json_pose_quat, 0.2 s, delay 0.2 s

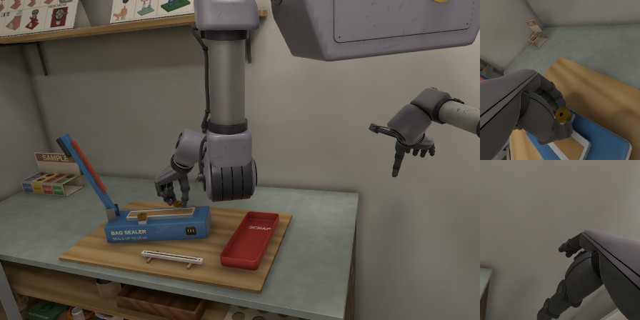R 304 -285 172, 33 -8 -94, 55 -79 26, 96, tips 15 -12 123, 26 105 124, 5 106 125, -16 106 122, -40 102 103. L 440 370 99, -1 0 -100, -72 -69 1, 32, tips 15 -23 124, 23 -70 125, 5 -71 125, -11 -40 66, -27 -38 59. Base. Camera -562 318 570, 93 -14 -34, -18 -98 -9
{"right": {"position": [0.304, -0.285, 0.172], "rotation": [0.089, 0.936, 0.308, 0.146], "gripper": 0.096, "thumb": [0.015, -0.012, 0.123], "index": [0.026, 0.105, 0.124], "middle": [0.005, 0.106, 0.125], "ring": [-0.016, 0.106, 0.122], "little": [-0.040, 0.102, 0.103]}, "left": {"position": [0.440, 0.370, 0.099], "rotation": [0.000, 0.919, -0.394, -0.006], "gripper": 0.032, "thumb": [0.015, -0.023, 0.124], "index": [0.023, -0.070, 0.125], "middle": [0.005, -0.071, 0.125], "ring": [-0.011, -0.040, 0.066], "little": [-0.027, -0.038, 0.059]}, "base": [0.000, 0.000, 0.000]}

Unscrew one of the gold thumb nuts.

{"right": {"rotation": [0.090, 0.936, 0.308, 0.147]}, "left": {"position": [0.439, 0.371, 0.100], "rotation": [0.002, 0.662, -0.750, 0.000], "thumb": [0.015, -0.023, 0.125], "ring": [-0.011, -0.041, 0.066]}}
